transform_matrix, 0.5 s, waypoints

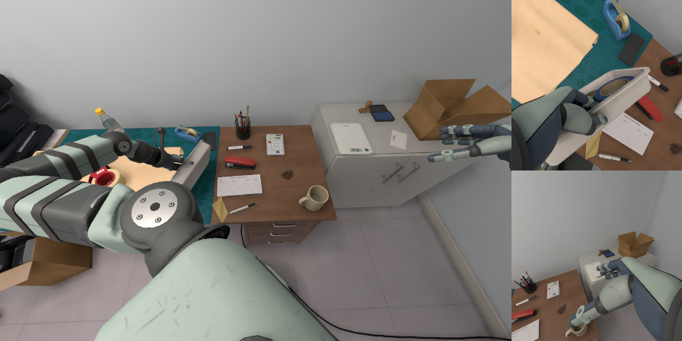R 501 -49 540, -5 75 -66, 100 -2 -9, 81, tips 13 -10 103, 18 89 104, 3 90 105, -11 90 102. L 233 526 198, 71 -49 -51, 17 -59 79, 0, tips 13 -35 103, 18 -46 105, 4 -42 103, -10 -39 101. Camera 103 50 798, 40 37 -84, 68 -73 0
right matrix: 0.077 0.996 -0.048 0.501 0.660 -0.015 0.751 -0.049 0.748 -0.090 -0.658 0.540; gripper: 0.081; thumb: 0.013 -0.010 0.103; index: 0.018 0.089 0.104; middle: 0.003 0.090 0.105; ring: -0.011 0.090 0.102
left matrix: 0.688 0.170 0.706 0.233 0.646 -0.586 -0.489 0.526 0.331 0.792 -0.513 0.198; gripper: 0.000; thumb: 0.013 -0.035 0.103; index: 0.018 -0.046 0.105; middle: 0.004 -0.042 0.103; ring: -0.010 -0.039 0.101

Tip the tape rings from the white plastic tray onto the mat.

right matrix: 0.076 0.996 -0.047 0.501 0.659 -0.015 0.752 -0.049 0.748 -0.089 -0.657 0.540
left matrix: 0.462 0.107 0.881 0.219 0.838 -0.377 -0.394 0.522 0.290 0.920 -0.264 0.186; thumb: 0.015 -0.066 0.084; index: 0.015 -0.021 0.090; middle: 0.004 -0.031 0.096; ring: -0.009 -0.037 0.100
